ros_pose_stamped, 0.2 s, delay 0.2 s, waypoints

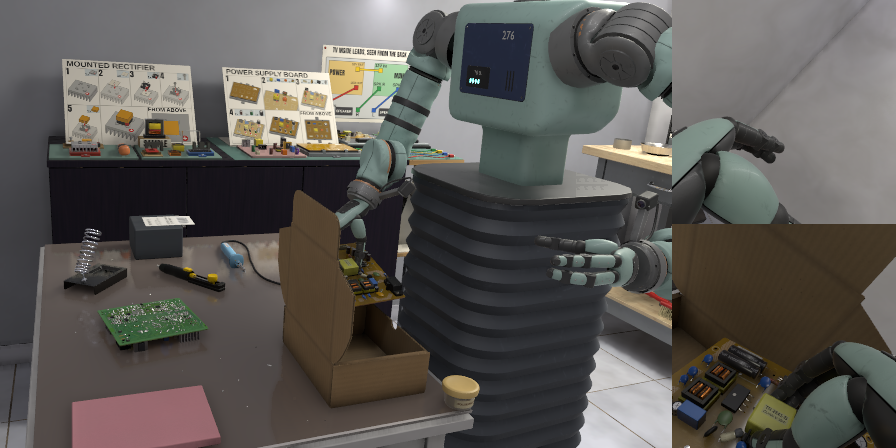R 364 27 145, -5 25 -97, 100 -1 -5, 24, tips 13 18 105, 16 54 105, 4 55 104. L 323 443 300, 82 -56 6, -56 -83 -2, 81, tips 13 10 103, 18 -89 104, 3 -89 105. Base. Camera 869 954 513, -44 -86 -27, -90 44 7
right_pose: {position: {x: 0.3642, y: 0.0266, z: 0.1453}, orientation: {x: -0.706, y: -0.697, z: -0.070, w: 0.104}}
right_gripper: {position: 0.0239}
right_thumb: {thumb_x: 0.0128, thumb_y: 0.0181, thumb_z: 0.1046}
right_index: {index_x: 0.0165, index_y: 0.0542, index_z: 0.1053}
right_middle: {middle_x: 0.0036, middle_y: 0.0549, middle_z: 0.1042}
left_pose: {position: {x: 0.3235, y: 0.4432, z: 0.3001}, orientation: {x: 0.653, y: -0.209, z: 0.698, w: 0.207}}
left_gripper: {position: 0.0806}
left_thumb: {thumb_x: 0.0127, thumb_y: 0.0103, thumb_z: 0.1033}
left_index: {index_x: 0.0178, index_y: -0.0890, index_z: 0.1043}
left_middle: {middle_x: 0.0034, middle_y: -0.0895, middle_z: 0.1053}
base: {forward: 0.0000, left: 0.0000, turn_left: 0.000}

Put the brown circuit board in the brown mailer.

right_pose: {position: {x: 0.3860, y: 0.1051, z: 0.1153}, orientation: {x: -0.703, y: -0.678, z: -0.152, w: 0.154}}
right_gripper: {position: 0.0095}
right_thumb: {thumb_x: 0.0161, thumb_y: 0.0448, thumb_z: 0.0955}
right_index: {index_x: 0.0166, index_y: 0.0363, index_z: 0.0984}
right_middle: {middle_x: 0.0038, middle_y: 0.0481, middle_z: 0.1015}
left_pose: {position: {x: 0.3233, y: 0.4436, z: 0.2995}, orientation: {x: 0.653, y: -0.210, z: 0.697, w: 0.207}}
base: {forward: 0.0003, left: 0.0007, turn_left: 0.001}
